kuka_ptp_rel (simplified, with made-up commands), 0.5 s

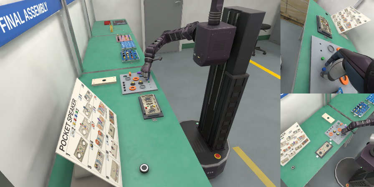R joints 43 66 -63 123 67 -49 -2, 403 -156 14, -1 0 -100, 58 82 -1, 10, tips 13 23 105, 12 56 106, 6 37 62, -9 34 55, -18 33 50. Torso joints 623. Base. Camera 590 924 624, -10 -82 -56, -99 15 -5

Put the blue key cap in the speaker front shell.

PTP_REL {A1 -0.15, A2 0.00, A3 -0.05, A4 -0.12, A5 -0.08, A6 0.18, A7 -0.11}
GRIP(0.5)
SET_thumb({thumb_x 0.0, thumb_y 5.9, thumb_z 0.0})
SET_index({index_x 0.7, index_y -6.2, index_z -0.1})
